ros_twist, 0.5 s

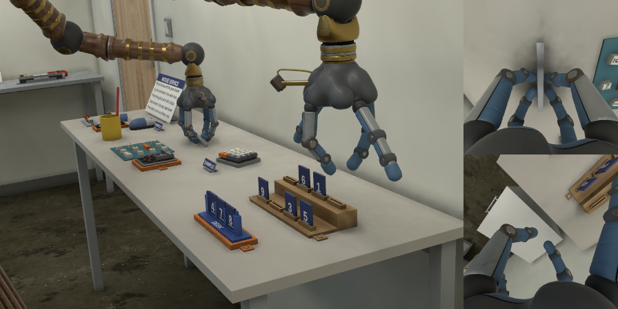R 765 -576 198, 1 1 -100, 97 24 1, 25, tips 0 -22 179, 146 0 157, 0 23 179, -146 0 157. L 645 491 18, 0 0 -100, -62 -79 0, 31, tips 0 24 179, 26 0 179, 0 -26 179, -26 0 179. Camera 398 -1579 514, 16 95 -26, 98 -19 -7

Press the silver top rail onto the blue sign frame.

right_twist: {linear: {x: 0.000, y: 0.000, z: 0.000}, angular: {x: 0.00, y: 0.00, z: 0.00}}
right_gripper: {position: 0.025}
right_thumb: {thumb_x: 0.000, thumb_y: 0.000, thumb_z: 0.000}
right_index: {index_x: 0.000, index_y: 0.000, index_z: 0.000}
right_middle: {middle_x: 0.000, middle_y: 0.000, middle_z: 0.000}
right_ring: {ring_x: 0.000, ring_y: 0.000, ring_z: 0.000}
left_twist: {linear: {x: -0.001, y: 0.000, z: -0.001}, angular: {x: 0.00, y: 0.00, z: 0.00}}
left_gripper: {position: 0.022}
left_thumb: {thumb_x: 0.000, thumb_y: -0.006, thumb_z: 0.000}
left_index: {index_x: -0.009, index_y: 0.000, index_z: 0.000}
left_middle: {middle_x: 0.000, middle_y: 0.009, middle_z: 0.000}
left_ring: {ring_x: 0.012, ring_y: 0.000, ring_z: 0.000}
